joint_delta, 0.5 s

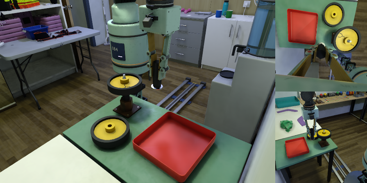R joints -53 36 121 -2 24 -121, 417 503 229, 0 -2 -100, -9 -100 2, 30. Torso joints 256. Camera 979 869 553, -65 -55 -53, -62 78 -5

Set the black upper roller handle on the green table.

R502597513522380478490
